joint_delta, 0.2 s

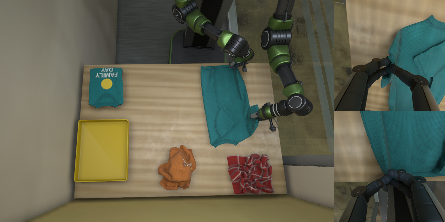R joints -43 6 108 33 -87 131, 362 131 42, 0 2 -100, 16 -99 -2, 0, tips 0 -5 142, 12 6 144, -12 6 144. L joints 7 31 78 40 -104 104, 647 223 81, -1 2 -100, 15 -99 -2, 0, tips 0 6 142, 12 -7 145, -12 -7 145. Torso joints 569. Base. Camera 879 -219 1093, -22 0 -97, -7 100 1

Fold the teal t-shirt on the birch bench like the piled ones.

R511492516513500499500t500513493i500489495m500489495 L472506518479497528500t500486493i500513494m500513494
